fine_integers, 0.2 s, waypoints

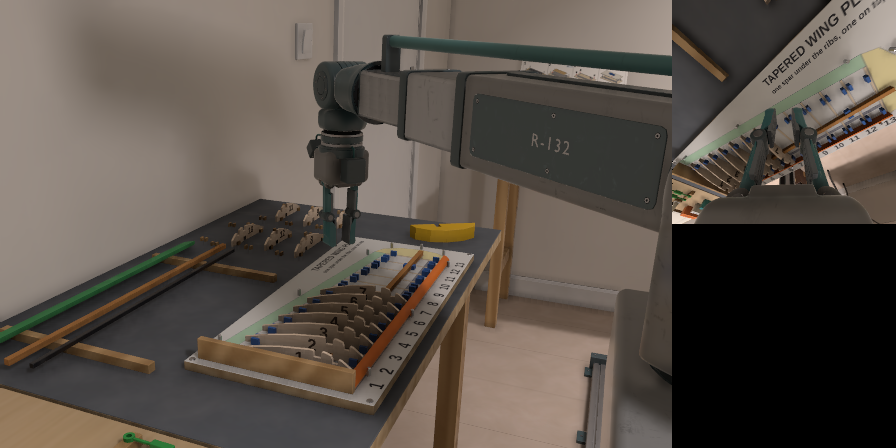R 545 -423 77, 0 1 -100, -63 -78 -1, 20. Camera 171 502 397, 36 -89 -29, -92 -39 2
54483,-42277,7696,-29521,10415,58,1998

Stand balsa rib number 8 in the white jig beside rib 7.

56766,-44921,7695,-28262,13668,47,2001
